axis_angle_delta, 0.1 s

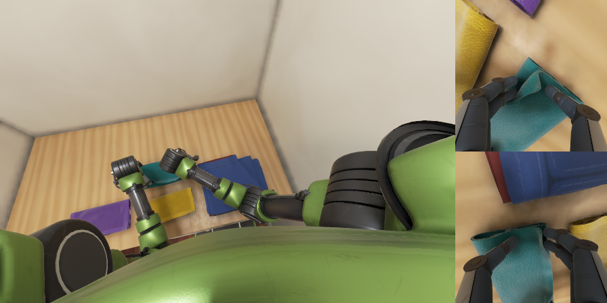R 409 134 857, -13 -1 -99, -99 3 12, 40, tips 0 -29 146, 12 28 147, -12 28 147. L 404 340 858, -13 -1 -99, 82 56 -11, 44, tips 0 31 145, 12 -30 146, -12 -30 147. Base. Head -12 64. Camera 93 -11 1652, 43 -9 -90, -21 -98 0

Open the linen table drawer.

right position: -1.1 -0.2 -0.1; rotation: -0.09 1.00 0.00 1.9; gripper: 4.0; thumb: 0.0 -0.1 0.0; index: 0.0 0.0 0.0; middle: 0.0 0.0 0.0
left position: -1.2 -0.3 -0.1; rotation: -0.05 1.00 0.00 2.1; gripper: 4.4; thumb: 0.0 0.0 0.0; index: 0.0 0.0 0.0; middle: 0.0 0.0 0.0
base: 0.0 0.0 0.0
